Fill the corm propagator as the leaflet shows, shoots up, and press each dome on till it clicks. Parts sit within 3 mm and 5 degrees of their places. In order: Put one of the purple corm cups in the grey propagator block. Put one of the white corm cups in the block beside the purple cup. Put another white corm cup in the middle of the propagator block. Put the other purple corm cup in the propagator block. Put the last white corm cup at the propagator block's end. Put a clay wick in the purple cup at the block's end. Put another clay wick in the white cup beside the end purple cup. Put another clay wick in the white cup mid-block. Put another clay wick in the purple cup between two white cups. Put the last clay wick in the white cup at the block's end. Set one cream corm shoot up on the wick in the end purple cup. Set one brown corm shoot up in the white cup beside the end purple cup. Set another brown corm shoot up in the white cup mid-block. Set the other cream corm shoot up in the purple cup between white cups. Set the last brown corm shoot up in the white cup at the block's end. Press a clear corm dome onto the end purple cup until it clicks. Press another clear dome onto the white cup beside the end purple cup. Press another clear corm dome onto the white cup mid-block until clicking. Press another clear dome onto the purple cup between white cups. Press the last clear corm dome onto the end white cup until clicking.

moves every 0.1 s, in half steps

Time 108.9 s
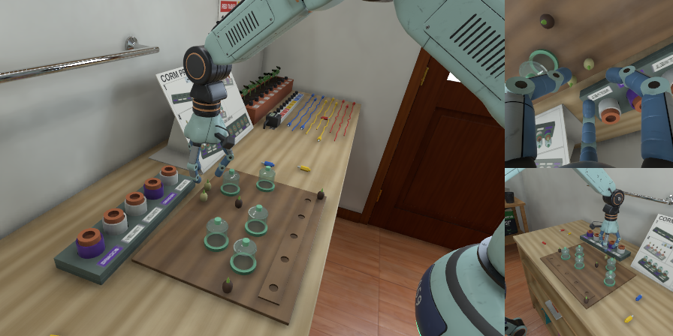C530 R483598410500600500401500485048t500468647i528516646m472516646e544488370

hold
hold
R500516500t500505500i496498501m503498501
R500534500
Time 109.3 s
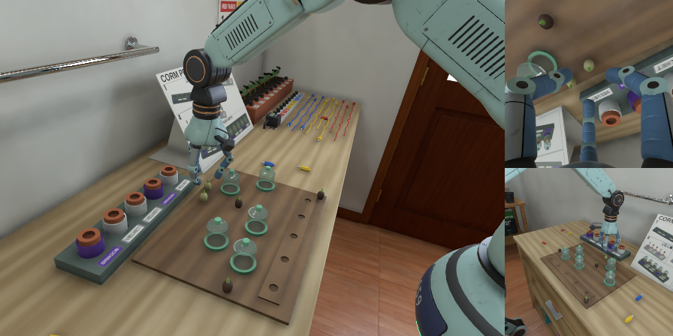C530 R483601410500600500401500485045t500470647i526515647m473515647e543489370

R500546500t500505500i496498500m504498500
R500550502t500505500i495497500m505497500
R500550500t500501499i498498499m502499499
R500544500t500505499i493496498m506497498
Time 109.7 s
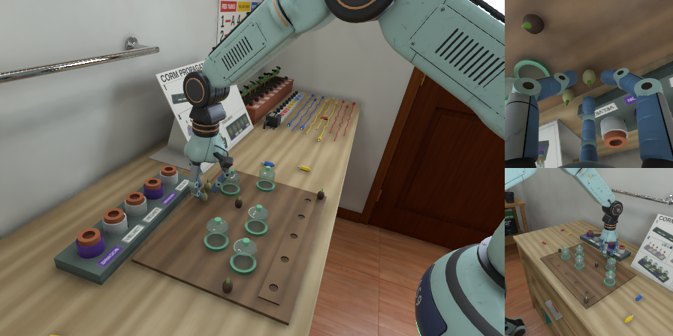C530 R483611410500600500401500485035t500475646i522513647m478513646e541495372

R500534500t500502500i498499500m502499500
R500522500t500503499i496498499m503498499
R500510500t500505498i493496497m507496498
Rt500499501i501501501m500500501
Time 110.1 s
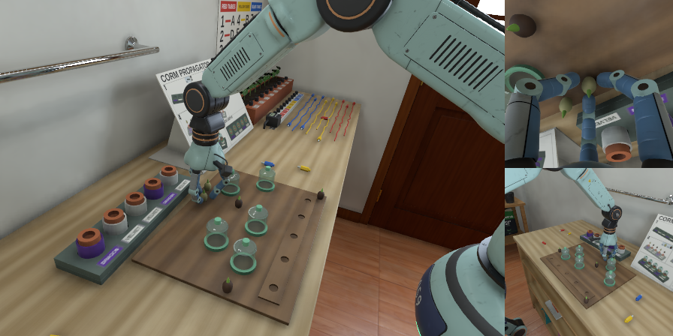C530 R483615410500600500401500485023t500480645i516509645m483510645e539498372

Ri503502501
R500500500
Rt500505500i497498500m503498500
Ri496498500
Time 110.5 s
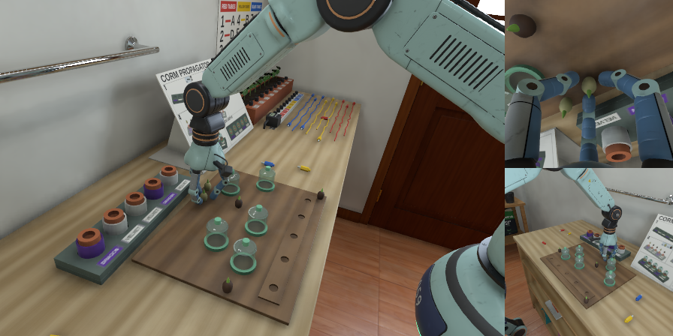C530 R483615410500600500401500485026t500479647i518511646m482510647e539498372

Rt500506500m505497500
Rt500505500i496498500m504498500
Rt500505500i496498500m504498500
Rt500505500i496498500m504498500
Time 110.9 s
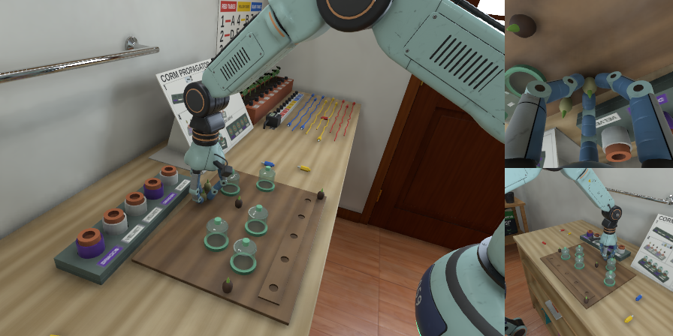C530 R483615410500600500401500485016t500485647i514509647m486508647e539498372

Rt500502499i499499499m502499499
Rt500505497i494496496m506496496
Rt500508495i490494494m510494494
Rm511493494
R500498500i490494495
